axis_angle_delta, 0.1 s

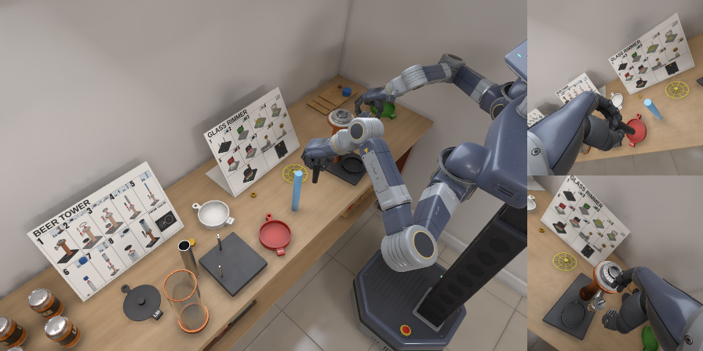R 483 -20 301, 0 -1 -100, 99 13 0, 53, tips 15 13 124, 24 81 126, 6 81 125, -10 40 66, -21 39 59. L 416 381 380, 0 0 -100, -97 -25 0, 15, tips 15 -31 124, 24 -60 125, 5 -61 125, -10 -43 56, -22 -42 51. Base. Camera 14 1026 1196, 46 -47 -76, -71 -70 0

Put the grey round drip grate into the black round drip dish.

right position: 1.0 -3.2 0.6; rotation: 0.74 0.66 -0.13 0.1; gripper: 9.1; thumb: 0.0 -2.3 0.0; index: -0.1 2.1 0.0; middle: 0.0 2.3 0.0; ring: 0.0 0.0 0.0; little: 0.0 0.0 0.0
left position: 0.0 -0.1 0.0; rotation: 0.51 0.86 -0.05 0.1; gripper: 0.1; thumb: 0.3 -3.1 -1.3; index: -0.3 1.5 -0.6; middle: 0.0 1.5 -0.7; ring: 0.0 0.1 0.0; little: 0.0 0.0 0.0
base: 0.0 0.0 0.0
